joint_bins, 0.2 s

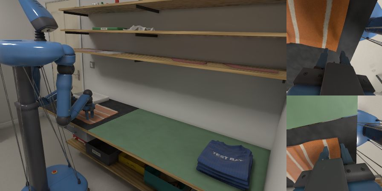R joints -18 -16 133 -1 -115 108, 313 -143 62, 4 0 -100, -100 1 -4, 41. L joints -16 -16 133 -1 -115 -75, 314 151 62, 4 0 -100, -100 0 -4, 41. Torso joints 667. Base. Camera -627 -1416 758, 77 57 -30, 60 -80 4

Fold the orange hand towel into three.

127 126 124 128 132 129 110 128 125 125 128 134 128 110 128 128 128 128
